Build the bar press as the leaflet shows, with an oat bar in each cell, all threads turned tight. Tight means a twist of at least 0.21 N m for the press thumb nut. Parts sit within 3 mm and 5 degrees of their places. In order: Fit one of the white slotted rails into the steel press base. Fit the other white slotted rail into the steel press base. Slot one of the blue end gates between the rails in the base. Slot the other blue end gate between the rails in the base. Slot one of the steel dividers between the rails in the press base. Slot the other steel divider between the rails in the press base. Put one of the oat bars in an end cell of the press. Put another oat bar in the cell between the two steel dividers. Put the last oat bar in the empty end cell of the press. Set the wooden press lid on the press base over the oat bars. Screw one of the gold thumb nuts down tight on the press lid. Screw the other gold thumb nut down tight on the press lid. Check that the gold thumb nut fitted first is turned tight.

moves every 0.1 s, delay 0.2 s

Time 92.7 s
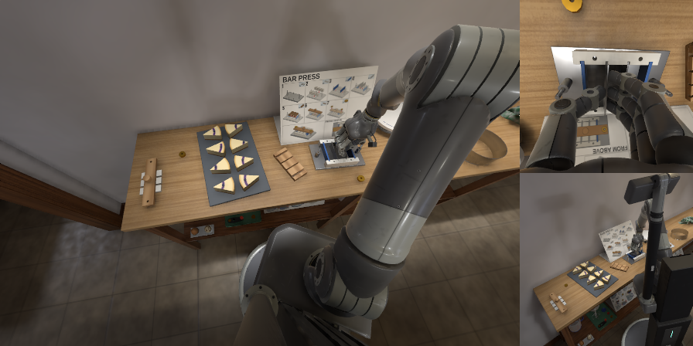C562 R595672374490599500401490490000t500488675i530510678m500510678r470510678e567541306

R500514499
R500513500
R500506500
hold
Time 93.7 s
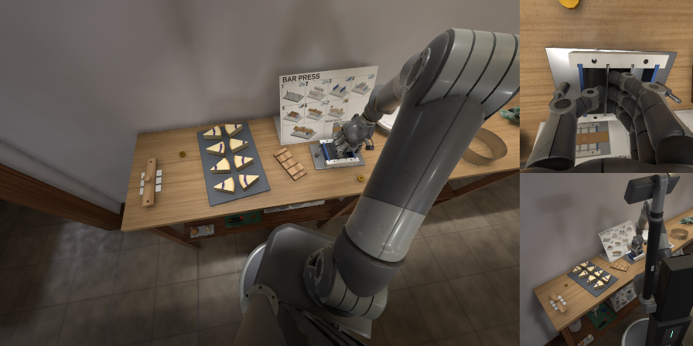C562 R595677374490599500401490490000t500488675i530510678m500510678r470510678e569542308

R500488500t500497500i500505500m500504500r500504500
R501475500t500497500m500504500r500504500
R501462499i500503500m500503500r500504500
R504457499501500499500i500502500m500502500
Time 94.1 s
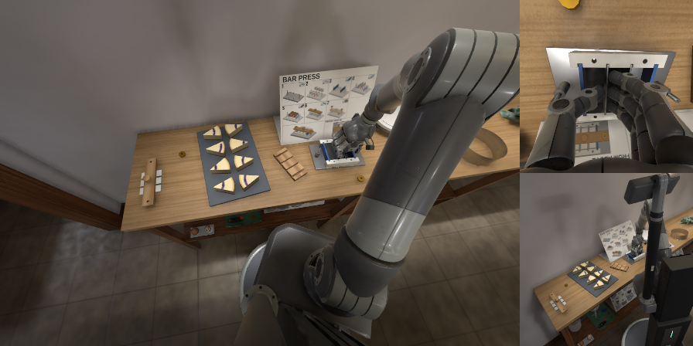C562 R595675374490599500401490490005t500485676i530513678m500513678r470512678e568542307

R521463499506502494500t500499500
R539474498512504489500t500499500
R550487496516505486500
R556496496517506485500
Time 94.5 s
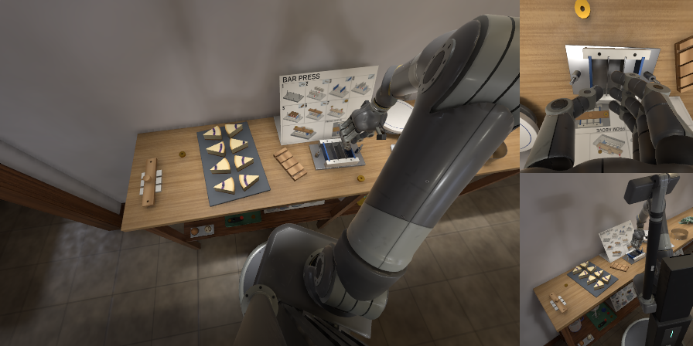C562 R599658374494600505401495491010t500483676i530516678m500515678r470516678e566534297

R558501497514506488500e507497492
R560502498509506492500e514504502
R561502498501505498500e523512512
R559502499495505503500
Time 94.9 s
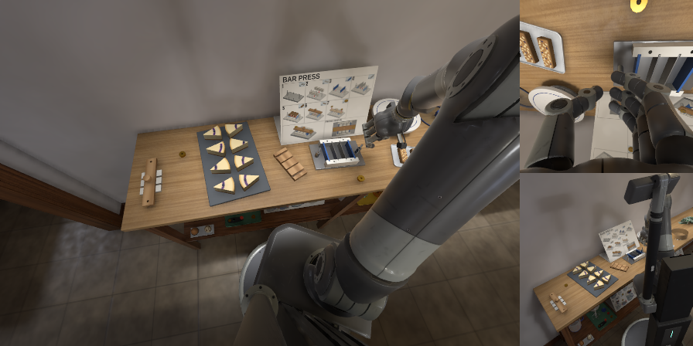C562 R623655373514595527401515500010t500482676i530516678m500516678r470516678e567531290

R555503500490505506500
R550505500487504508500
R545510501487504508500
R540517501488504507500
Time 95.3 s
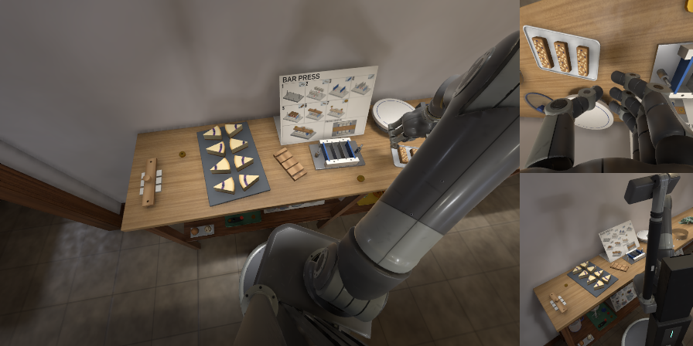C562 R648656372514597520401512507010t500482676i530516678m500516678r470516678e579539298

R529523501491502505500
R516525501495501503500
R506517500
R501506500
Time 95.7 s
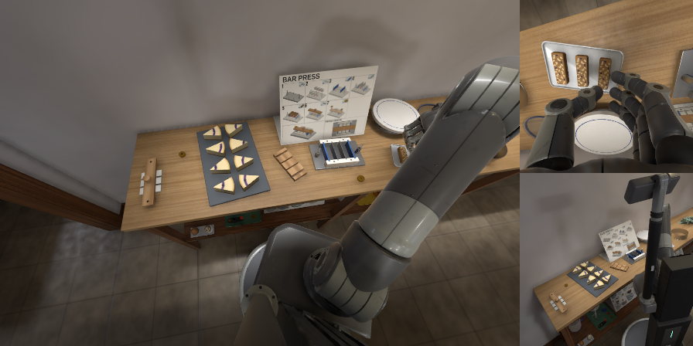C562 R665663372503600501401503511010t500482676i530516678m500516678r470516678e594557310

hold
hold
R499508500500502500500t500497500i500502500m500503500r500502500
R498517499500504500500i500503500r500503500
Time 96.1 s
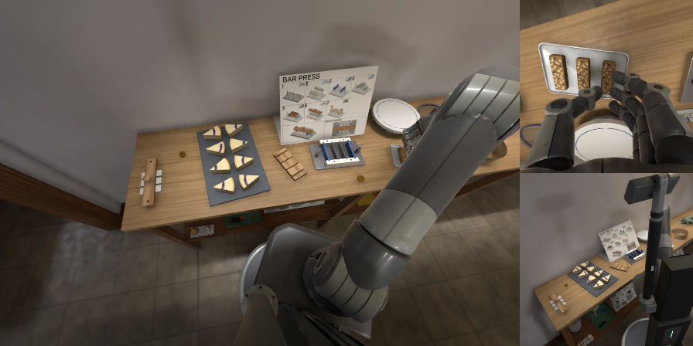C562 R667667372502600500401502511010t500482676i530516678m500516678r470516678e597561312

R498521499500504500500m500503500
R499518500
R499515500
R500513499
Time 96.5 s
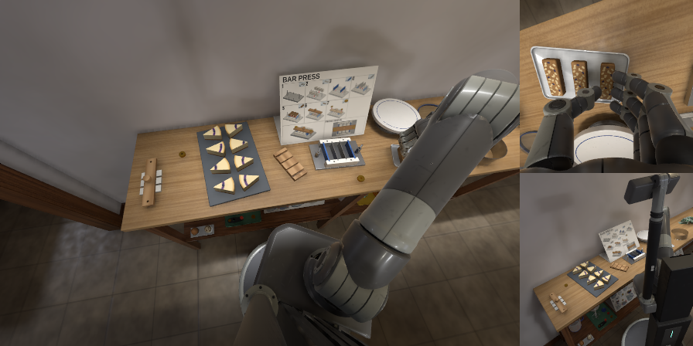C562 R666673372502600500401502515015t500480676i530518678m500518678r470519678e597563313

hold
R500501500500500500500
R500501500
hold
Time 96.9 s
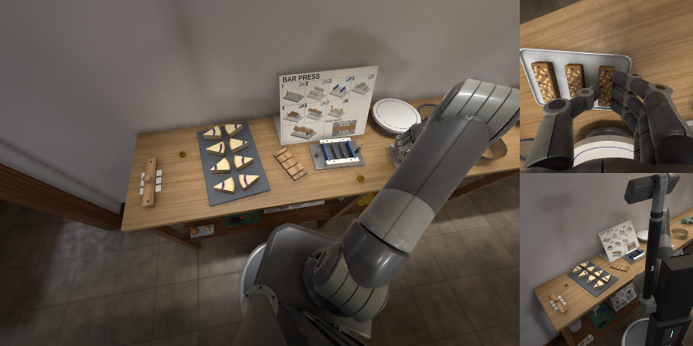C562 R666678372502600500401502516017t500479676i530519678m500519678r470519678e598565314

Rt500504500
Rt500505500
hold
Rt500505500
Rt500506500
hold
Rt500506499
Rt500507499
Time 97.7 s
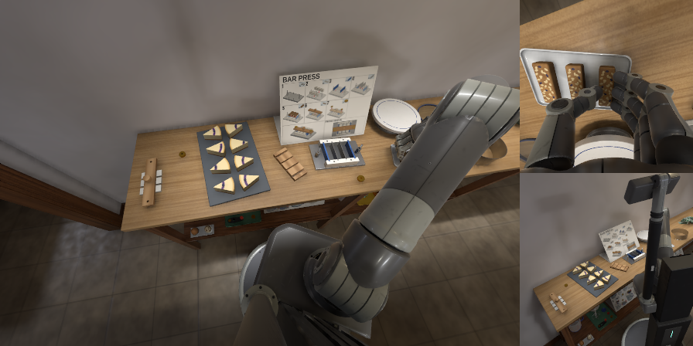C562 R666678372502600500401502516013t500483676i530520678m500519678r470520678e598565314

Rt500502499i500499500m500499500r500499500
Rt500504498i500497499m500497499r500497499
Rt500506497i500495499m500496499r500495499
Rt500507497m500496499
Ri500496499
hold
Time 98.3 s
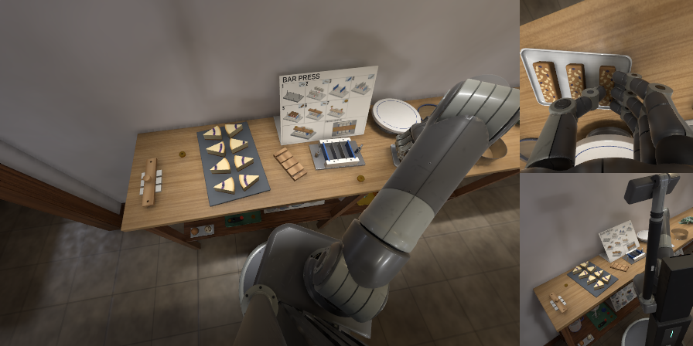C562 R666678372502600500401502516007t500488676i530518678m500518678r470518678e598565314

hold
R500501500
R500498500e497500502
R500490500
R499479501
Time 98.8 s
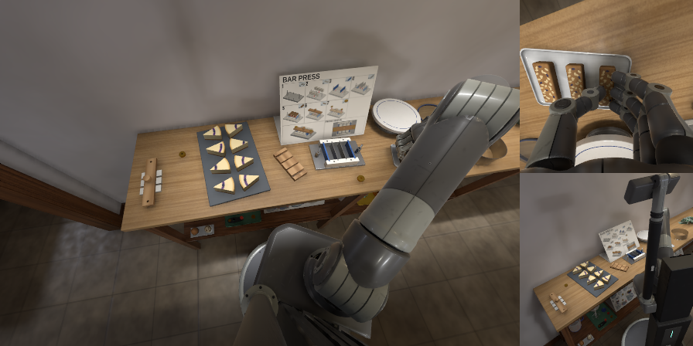C562 R666678372502600500401502516006t500488676i530517678m500517678r470517678e598565314

R497465500
R491458500500499500500
R475463501500497501500
R459472502499495501500
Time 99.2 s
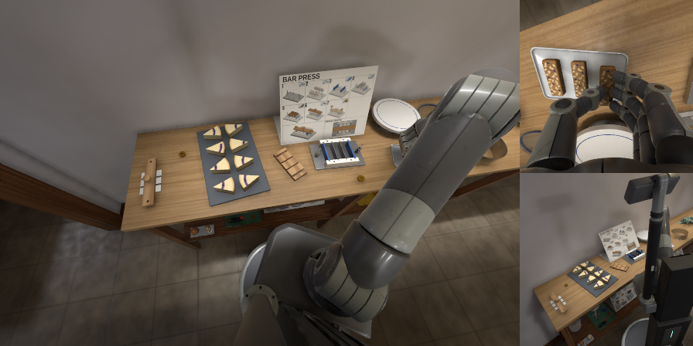C562 R666669372502600500401502516006t500488675i530517678m500517678r470517678e595561312

R448481502499494501500
R443487502499494501500e467474490
R441491502499494501500e468477490
R441494502500493502500e471480489
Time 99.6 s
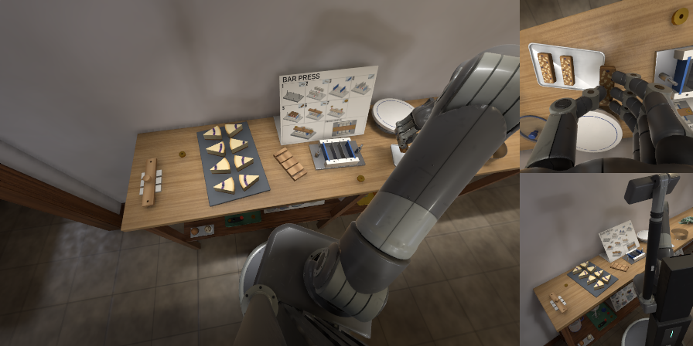C562 R650656372501600500400501509006t500488675i530517678m500517678r470517678e585549307

R442496502500493502500
R444498502499494501500
R447500502499494501500
R452504502500494502500
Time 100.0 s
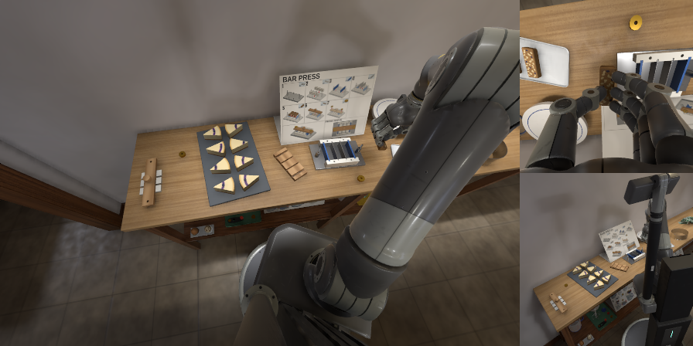C562 R624653373500600501400500499006t500489675i530517678m500517678r470517678e572539302

R462512501500495501500
R471520501499497501500
R484525501
R495524500500499501500
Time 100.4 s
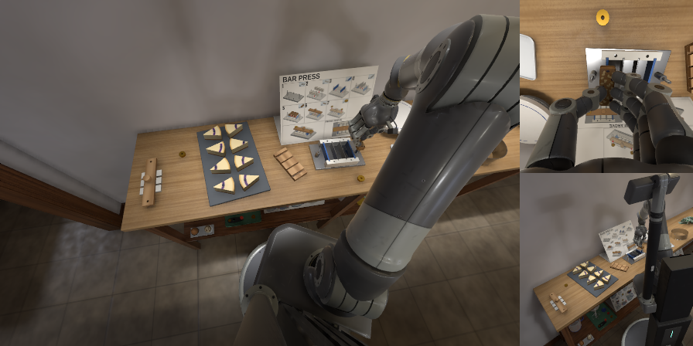C562 R604655374499600500400499491005t500489675i530517678m500517678r470517678e564535299

R500515499
hold
hold
hold
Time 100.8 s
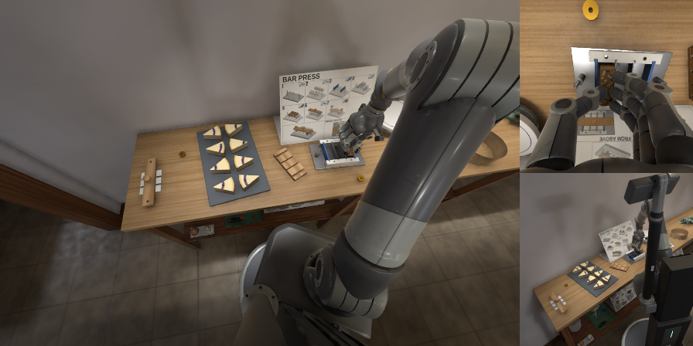C562 R599665374498600499401498489005t500489675i530517678m500517678r470517678e564538303

R501502500502501500500
R502504500503502500500
R502505499502501500500
R501505499
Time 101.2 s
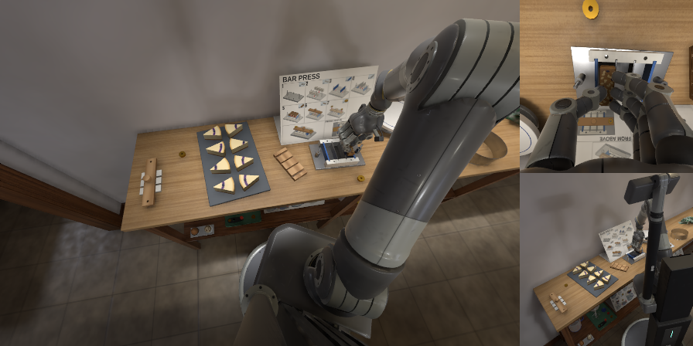C562 R599665374498600501401498490005t500489675i530517678m500517678r470517678e565538302

R500505500
R500505500
R500503500
R500501500
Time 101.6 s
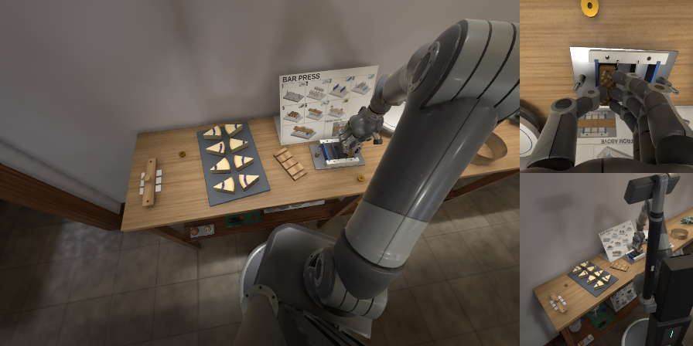C562 R600668374498600502400498490005t500489675i530517678m500517678r470517678e565538303

hold
hold
R500506500
R500512500
R500512500
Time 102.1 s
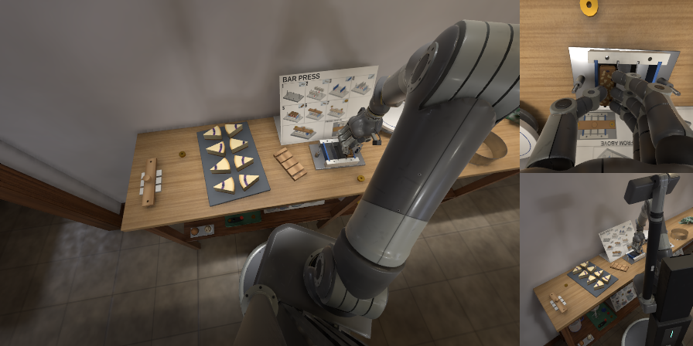C562 R600669374498600502400498490005t500489675i530517678m500517678r470517678e566538303

R500507500
hold
hold
Rt500504498r500498499
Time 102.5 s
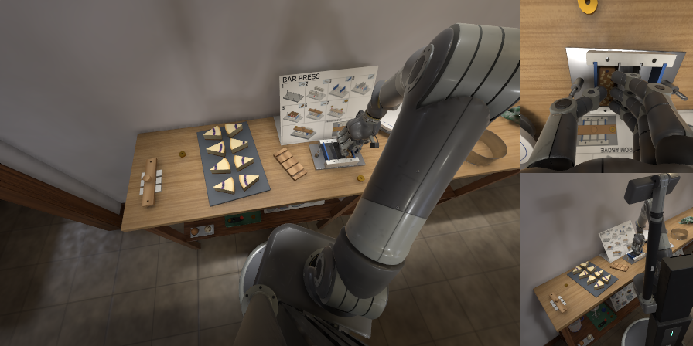C562 R600672374498600502400498490005t500489675i530517677m500517678r470517678e566540305

Rt500499499i500499500m500500499r500500499
Rt500492501i500502501m500502501r500501500
Rt500490501i500503501r500502501
Rm500503501r500502501
R501501499t500492501i500504501
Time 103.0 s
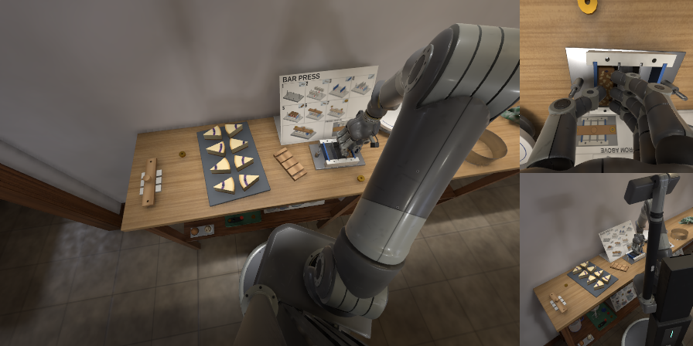C562 R600672374498600502400498490006t500487675i530516677m500516677r470517677e567540305

R501492500t500491502i500505502m500504501
R501480500t500491502i500505502r500502500e493492491
R504467499502500499500i500502501m500501501
R509462499503501497500t500499500i500499500
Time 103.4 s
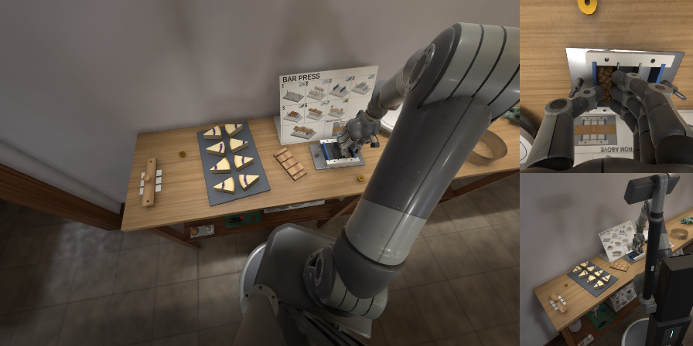C562 R600671374498600502400498490014t500481675i530518678m500519678r470518678e566539304

R525470497506502494500t500502500m500499500
R541482496510503492500
R550492495513505490500
R553498495514505490500
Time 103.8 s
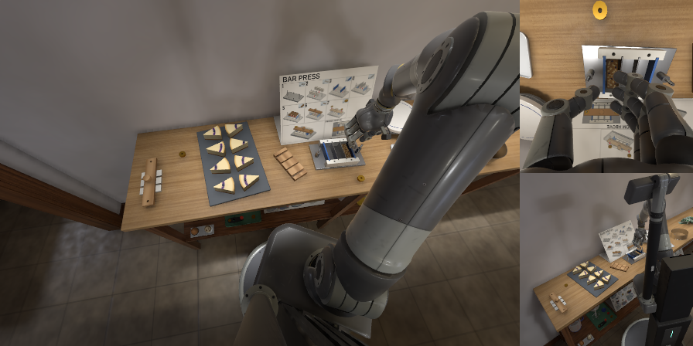C562 R606657374503600508400504492020t500477676i530520679m500520679r470519678e564533296

R554501495512504491500
R556501496509505494500
R557502496504505498500e522509507
R556502497499504501500
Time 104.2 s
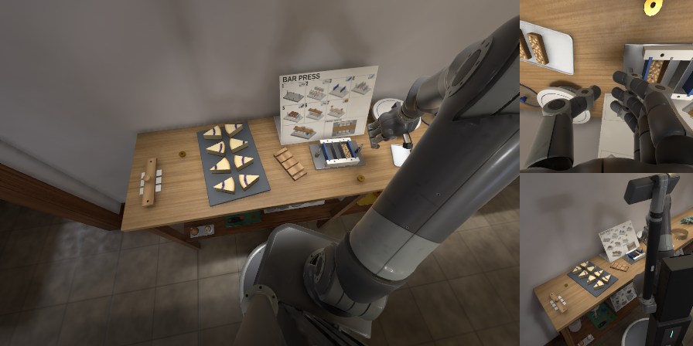C562 R629655372518595526402518501018t500478676i530519679m500519678r470519678e568531290

R553502498495504504500
R552501498492504506500
R549503498490504507500
R545505499489504508500
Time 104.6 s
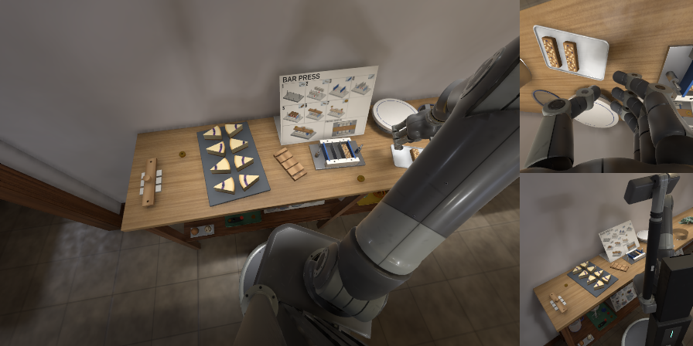C562 R650656371519595525402518507018t500478676i530519679m500519678r470519678e580538296

R540511500490504508500
R536517500491503507500
R527521499493502505500
R516522500496501502500
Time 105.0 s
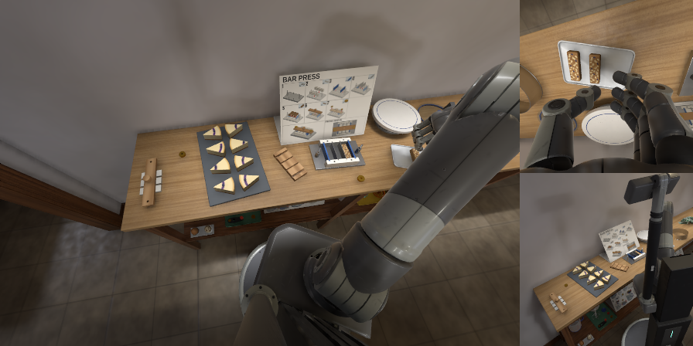C562 R672658370507599508401506511018t500478676i530519679m500519678r470519678e596554306

R507516500498501500500
R501507500
hold
hold
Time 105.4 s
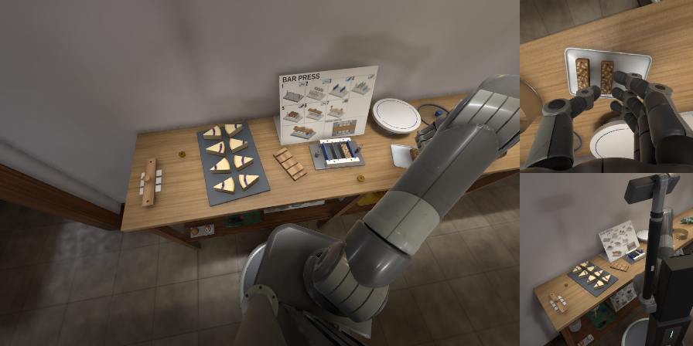C562 R681667369502600500401502513018t500478676i530519679m500519678r470519678e605569311

hold
hold
R500508500
R500517500
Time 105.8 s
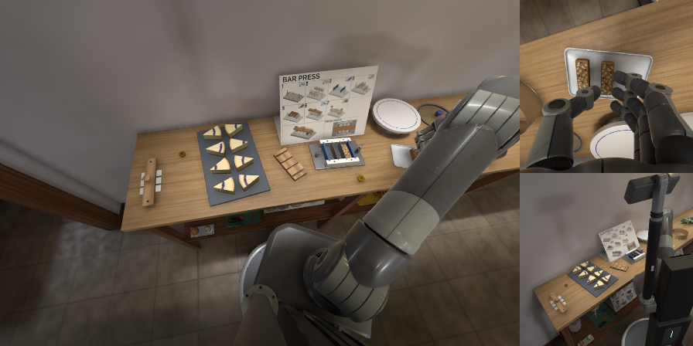C562 R681667369502600500401502514018t500478676i530519679m500519678r470519678e605569311

R500521500
R499519500
R499515500e501507505
R500512500e500506504
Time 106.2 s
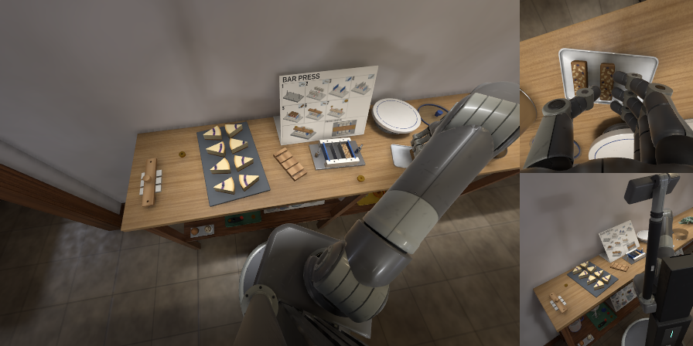C562 R680674369502600500401502514018t500478676i530519679m500519678r470519678e606571312

R500507500e501503502
R500502499e501500500
Re501500500
hold
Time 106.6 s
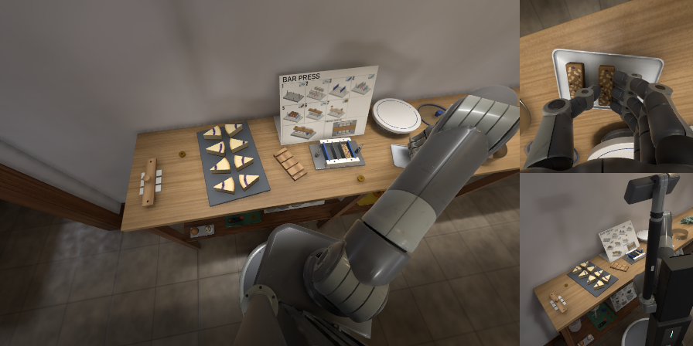C562 R680678369502600500401502514018t500478676i530519678m500519678r470519678e606573313

Rt500505500i500499500
hold
Rt500506500
Rt500506500
Rt500506499
Rt500507499
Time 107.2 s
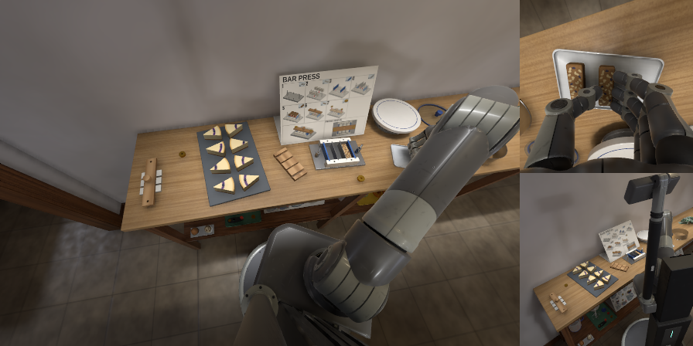C562 R681678369502600500401502514014t500482677i530519679m500520678r470520678e606573313

R499502500500500501500t500507499
hold
Rt500501499i500498499m500498499
Rt500503498i500496499m500496499r500498500
Rt500506497i500495498m500495498r500496499
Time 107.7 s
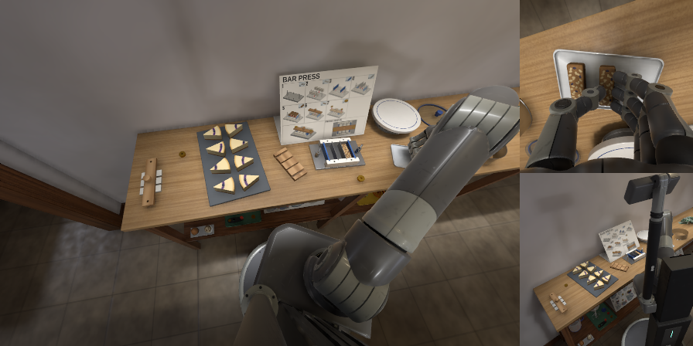C562 R681678369502600500401502514009t500488676i530519679m500520678r470520678e606573313

Rt500507497i500495499
Ri500496499
hold
R500502500
R500501500
R499498500
R499490500
R499479500
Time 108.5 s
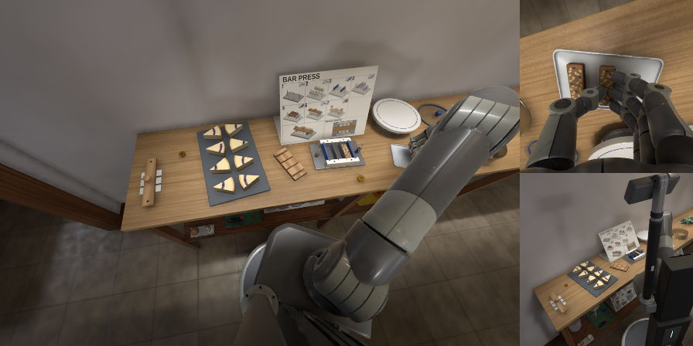C562 R681678369501600500401501514006t500488675i530517678m500517677r470517677e607573313

R498466500
R493459500500499500500
R477463501500498500500
R460472502500497501500
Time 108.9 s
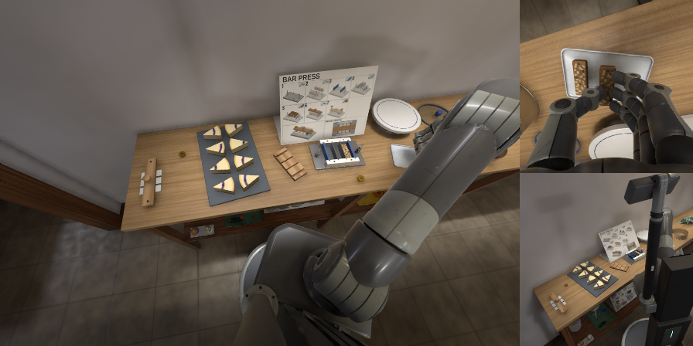C562 R680667369502600500401502513006t500488675i530517678m500517677r470517677e605569311

R449481503500496501500e466466495
R445488503499496501500
R443493503499496501500
R441494503499496501500
